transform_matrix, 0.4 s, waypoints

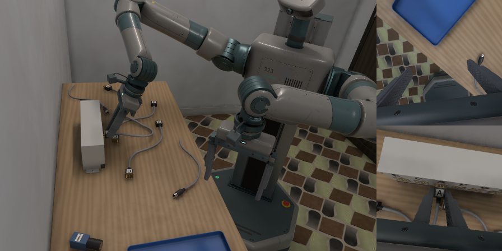R 536 -485 62, 27 -32 -91, -77 -64 0, 25. L 669 -10 163, 0 0 -100, 0 -100 0, 128. Camera 1288 68 728, -78 -28 -55, -41 91 12
right matrix: 0.582 -0.766 0.275 0.536 -0.695 -0.643 -0.321 -0.485 0.423 -0.004 -0.906 0.062; gripper: 0.025
left matrix: 1.000 0.000 -0.001 0.669 0.000 -1.000 0.002 -0.010 -0.001 -0.002 -1.000 0.163; gripper: 0.128

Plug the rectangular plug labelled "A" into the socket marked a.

right matrix: 0.576 -0.766 0.287 0.547 -0.687 -0.643 -0.337 -0.496 0.443 -0.003 -0.897 0.060; gripper: 0.000
left matrix: 1.000 0.000 0.000 0.669 0.000 -1.000 0.002 -0.010 0.000 -0.002 -1.000 0.163
